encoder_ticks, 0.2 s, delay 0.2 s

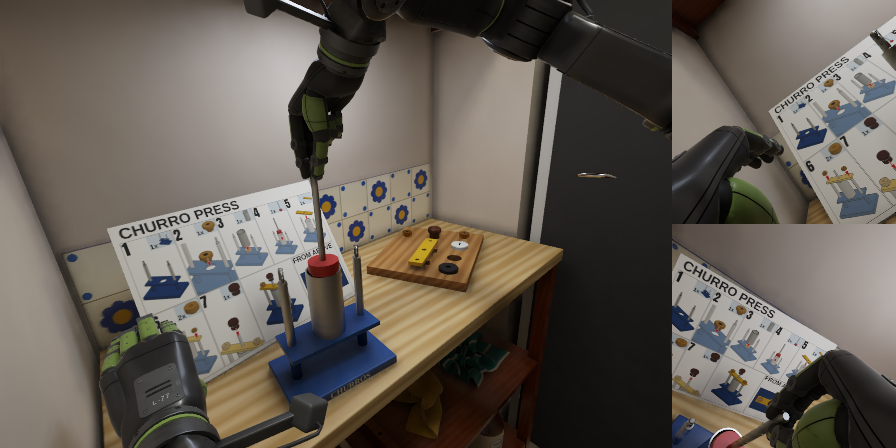R joints 125 -2 -93 82 85 -94 97, 471 96 342, 7 3 -100, 96 -27 6, 0, tips 15 37 124, 24 52 126, 6 48 124, -11 43 56, -22 42 51. L joints -1 15 23 120 54 -43 -30, 511 319 131, 76 -14 -64, -63 11 -77, 96, tips 15 12 123, 21 -106 124, 4 -106 125, -13 -107 122, -28 -104 102. Torso joints 398. Base. Camera 143 383 407, 68 -66 -32, -72 -69 -9
3465,2023,990,2976,3010,975,3157,0,15,37,124,24,52,126,6,48,124,-11,43,56,-22,42,51,2038,2213,2305,3413,2658,1559,1708,96,15,12,123,21,-106,124,4,-106,125,-13,-107,122,-28,-104,102,398,0,0,2048

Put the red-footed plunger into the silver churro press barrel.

3456,2023,985,2985,3003,980,3166,0,19,47,121,21,43,122,6,48,124,-10,43,56,-22,42,51,2038,2214,2305,3412,2658,1560,1708,96,15,12,123,21,-106,124,4,-106,125,-13,-107,122,-28,-104,102,397,0,0,2048
